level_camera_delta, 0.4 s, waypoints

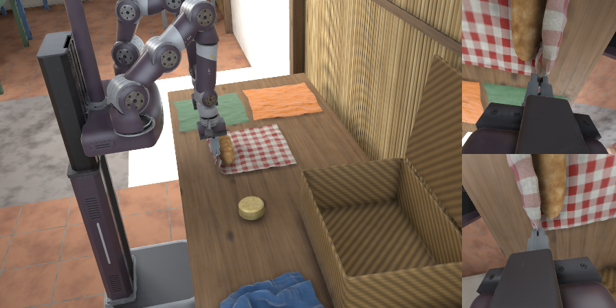R -124 923 1449, 6 100 3, 98 -7 16, 2. L -159 923 1671, 6 100 1, -99 6 -15, 9. Base. Camera 1011, -4 54 84, 100 8 0

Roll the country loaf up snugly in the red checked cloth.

R509499503495500508499 L510499501503500510496 B500500500
